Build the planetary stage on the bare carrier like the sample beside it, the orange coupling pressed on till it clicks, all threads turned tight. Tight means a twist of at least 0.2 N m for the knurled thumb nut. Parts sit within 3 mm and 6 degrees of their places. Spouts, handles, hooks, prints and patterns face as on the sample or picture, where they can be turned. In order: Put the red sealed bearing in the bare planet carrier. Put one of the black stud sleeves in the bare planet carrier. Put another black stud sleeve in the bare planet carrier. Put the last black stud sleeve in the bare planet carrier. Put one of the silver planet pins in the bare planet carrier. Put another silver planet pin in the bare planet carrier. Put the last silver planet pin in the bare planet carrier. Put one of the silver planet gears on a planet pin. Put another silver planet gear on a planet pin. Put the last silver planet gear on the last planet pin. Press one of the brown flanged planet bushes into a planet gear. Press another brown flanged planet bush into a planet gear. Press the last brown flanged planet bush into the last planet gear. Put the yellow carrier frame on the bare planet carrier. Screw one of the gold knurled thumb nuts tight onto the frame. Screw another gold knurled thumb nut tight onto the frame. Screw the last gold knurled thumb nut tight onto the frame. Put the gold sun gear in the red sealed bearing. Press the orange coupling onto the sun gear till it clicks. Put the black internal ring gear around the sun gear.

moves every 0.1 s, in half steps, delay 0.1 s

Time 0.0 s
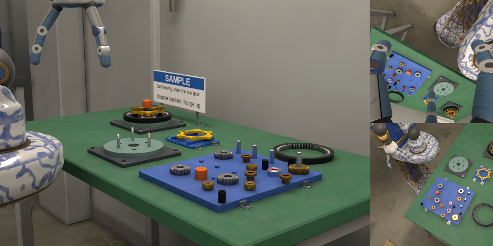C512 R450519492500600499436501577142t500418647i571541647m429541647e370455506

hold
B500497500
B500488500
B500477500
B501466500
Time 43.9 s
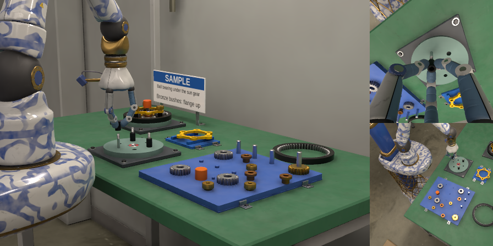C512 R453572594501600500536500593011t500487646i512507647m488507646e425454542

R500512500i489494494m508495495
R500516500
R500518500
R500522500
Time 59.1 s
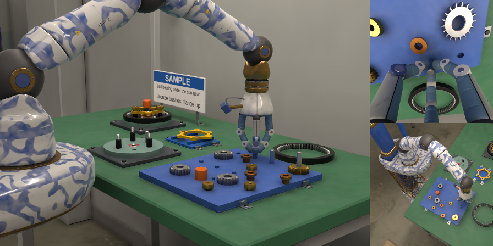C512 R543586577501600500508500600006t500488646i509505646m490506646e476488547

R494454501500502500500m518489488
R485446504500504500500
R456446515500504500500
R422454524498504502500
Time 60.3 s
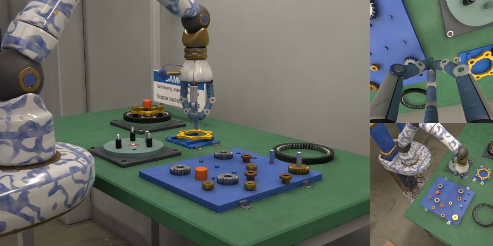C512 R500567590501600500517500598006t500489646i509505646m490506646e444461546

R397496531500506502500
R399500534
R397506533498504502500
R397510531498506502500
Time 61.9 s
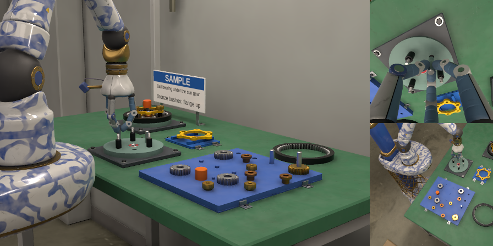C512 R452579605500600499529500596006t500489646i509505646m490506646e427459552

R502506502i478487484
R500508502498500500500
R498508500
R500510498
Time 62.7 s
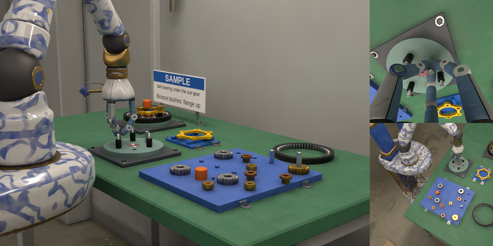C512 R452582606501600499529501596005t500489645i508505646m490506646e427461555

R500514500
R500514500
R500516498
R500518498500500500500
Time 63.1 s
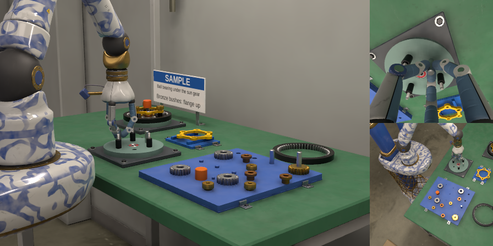C512 R452583606501600499529501596005t500489645i508505645m490506645e427462556

R500520500
R500520500
R500518500
R500518498t500517490i477487483
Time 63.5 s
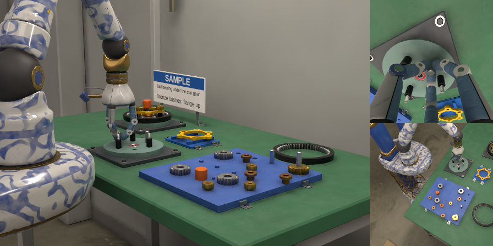C512 R452585606501600499529501596005t500489645i508505645m490506645e428462557

R500500500
hold
hold
hold
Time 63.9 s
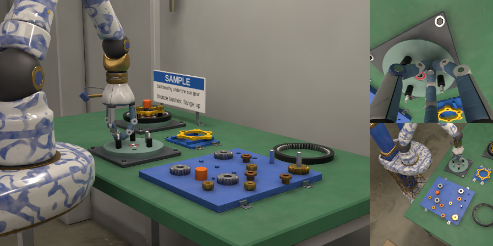C512 R452585606501600499529501596005t500489645i508505645m490505645e427462557

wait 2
R500500498t500513493i482490488m518490488
R500498498t500505498i494496497m506496497
R500494498t500499500i501500500m499500500
R500486498t500499500i501500500m499500500
R500464500t500498499i501500499m499500499
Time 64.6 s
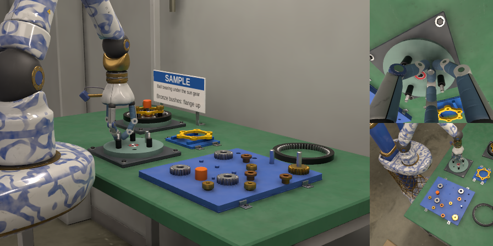C512 R452584606501600499529501596008t500488646i510506646m489506646e427462556

R508442497t500498499i501501499m499501499
R538438485t500495500i505503499m496502499
R572448471i506504501m495503501
R593462463t500496501
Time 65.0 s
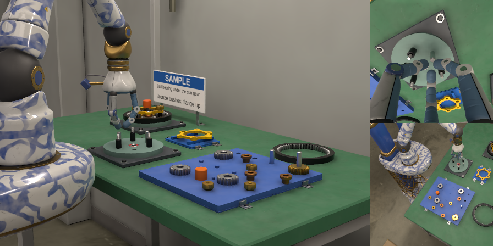C512 R457573603501600499529501596016t500483645i513508645m486508645e428457549

R602474460t500498501
R604484459
R606490457i501500500
R604494457
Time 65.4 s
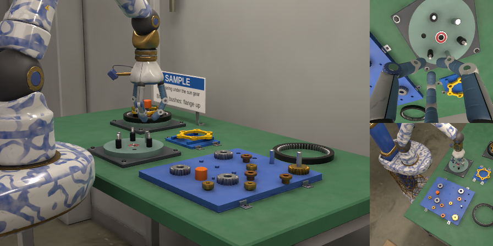C512 R478568595500600499529501596022t500481646i516510646m483509646e436458546

R604496457
R604498459502500498500
R606500457
R606502457
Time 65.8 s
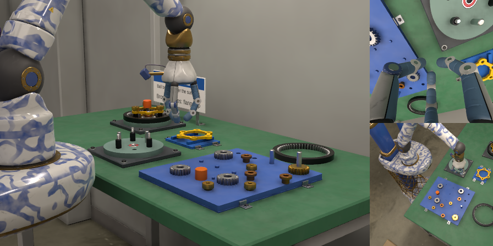C512 R497567587500600499529501596023t500480646i517510646m483510646e444460545

R604504457
R604506459
R604510457
R604514457e563546500
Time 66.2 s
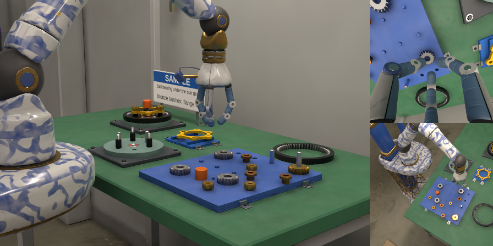C512 R519568578500600499529501596023t500480646i517510646m483510646e456467544

R604516457e563552498
R602522458
R598530462
R576538469502500498500
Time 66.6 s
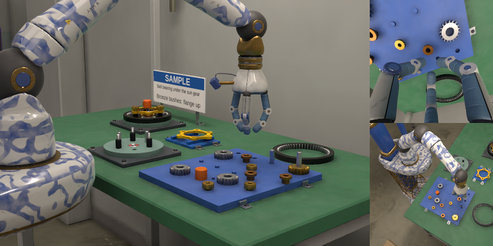C512 R541572569500600499529501596023t500480646i517510646m483510646e470478544

R551540480
R523526491
hold
hold
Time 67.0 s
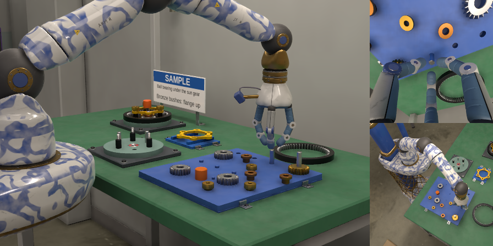C512 R552579564500600500529500596023t500480646i517510646m483510646e479489542

R500498502
hold
R500502500
R502518500
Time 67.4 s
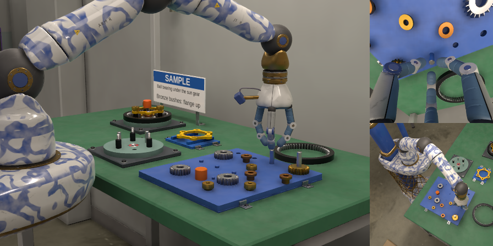C512 R553579565501600500529500596023t500480646i517510646m483510646e479488542

R502534502
R502536502
R500528500
R500514500
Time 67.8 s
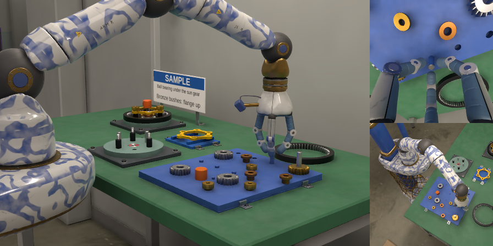C512 R553584565500600500529500596023t500480646i517510646m483510646e480491542

R500506500
hold
hold
Rt500502500i498499500m502499500
Rt500504500i496498500m504498500
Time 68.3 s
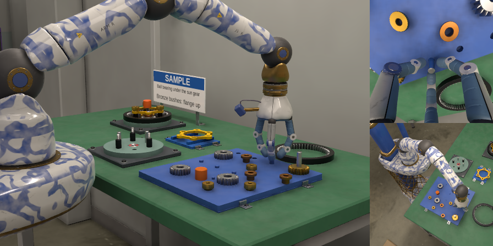C512 R553586565501600500529500596023t500481646i517510646m483510646e481492542

Rt500504500
Rt500504500i496498500m504498500
Rt500504500i496498500m504498500
Rt500504500i496498500m504498500
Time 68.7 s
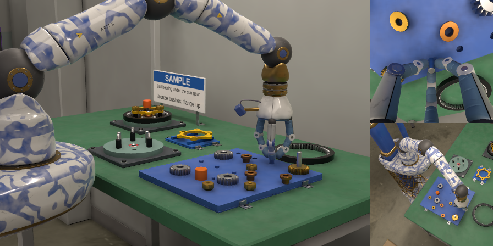C512 R553586565501600500529500596013t500486646i513507647m488507647e481492542

Rt500504500i496497500m504497500
Rt500499500i500500499m504497500
Rt500503498i495497497m504498497
Rt500510495i488493493m511494493
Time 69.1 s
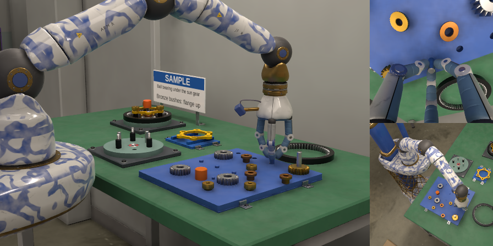C512 R553586565501600500529500596009t500486647i512507647m491505647e481492542

Rt500513494i484491491m513493491
Ri486491491
R498498500
R500484500
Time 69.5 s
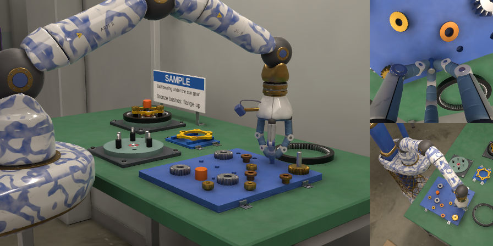C512 R553586565501600500529500596006t500488646i510507646m491505646e481492542

R498470500
R492456501
R479450505
R448456516
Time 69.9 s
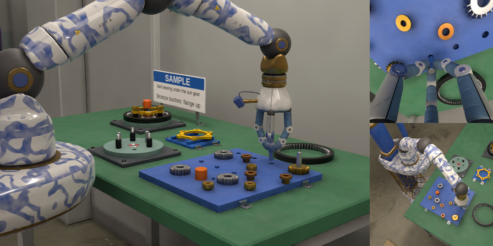C512 R552580565501600500529500596006t500488646i510506646m492505646e479489542

R414470523
R396480529t500512494i486490491m513492491
R393486531t500513493i484489490m515491490
R393492531498500502500t500515492i482488488m517490489
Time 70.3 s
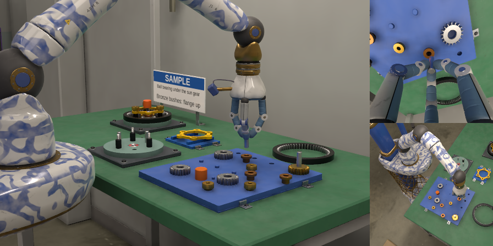C512 R532574571501600500529499596006t500488646i510506646m492505646e465473543

R391494531t500516491i481487487m518490488
R391496531
R393498531
R393500531
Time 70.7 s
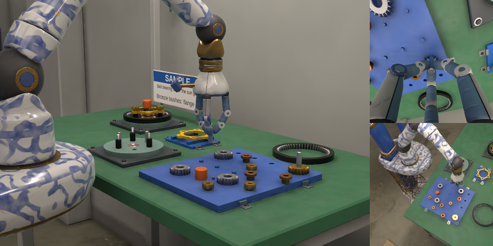C512 R512573576502600500529500596006t500489646i510506646m492505646e454465544

R394500529e441472505
R394502529t500514493i483488489m516491490e443476503
R393504531t500515491i481487487m517490488
R393508531t500514493i483488489m516491490
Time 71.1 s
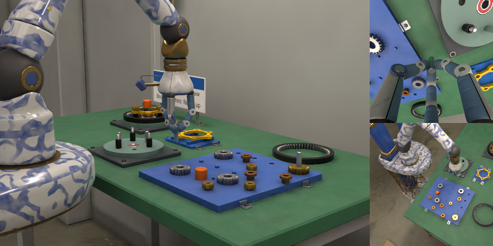C512 R487574584501600500529500596006t500489646i510506646m492505646e439458544

R396510529t500511494i487490492m512493493
R410512523t500512493i485489490m514492491
R431512518t500512494i486490491m513492492
R454516512t500511494i487490491m512493492
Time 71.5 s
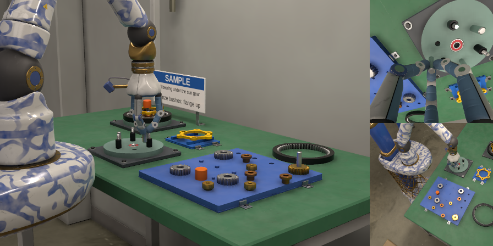C512 R470576588501600500529500596006t500488646i510506646m492505646e433456544

R468516510
R483512506
hold
R500500500
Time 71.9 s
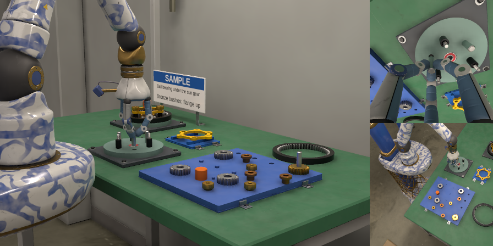C512 R464579590501600500529500596006t500488646i510506646m492505646e431456546

hold
R500500500500500502500t500513493i485489490m514492491
R502502498t500514492i484489489m515492490
R504504499500500504500i484488489m515491490
R504508499
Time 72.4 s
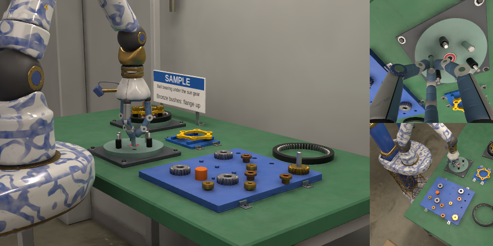C512 R464579590500600500529500596006t500488646i510506646m492505646e431456546

R502510500
R500510500
R500508500
R500510500
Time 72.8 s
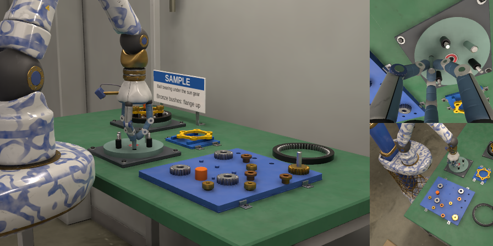C512 R465581590499600499529501596006t500488646i510506646m492505646e433457547

R500510500
R498510498t500515492i482487488m516491489
R500512500t500517491i480486486m518489488
R500514500t501519489i478485483m520488485
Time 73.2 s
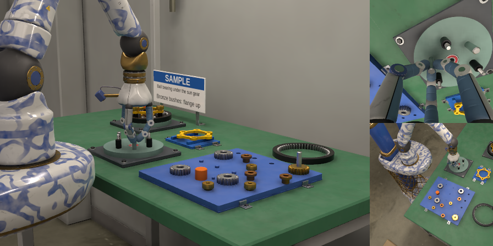C512 R465582590499600500529501596006t500489646i510506646m492505645e433458548

R500516500i477484482m521487484
R500516498
R500518500m521488485
R500518500
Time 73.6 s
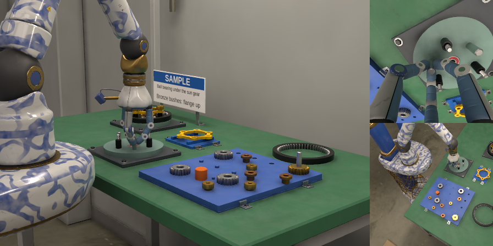C512 R465584590499600500529501596005t500489646i510506646m492504645e434459549

R500518498
hold
R500500502i476486483m522487483
R500500500
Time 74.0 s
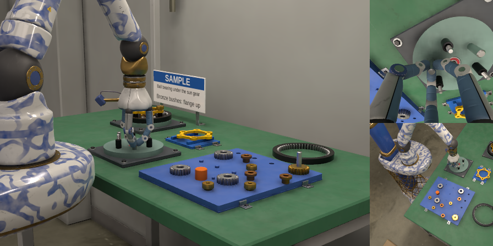C512 R465585590499600500529501596005t500489646i510506645m492505645e434459550

hold
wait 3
R500500498t500516491i479487486m519489487
R500498498t500507497i491494495m509495495
R500494500t500499500i500500499m499500500
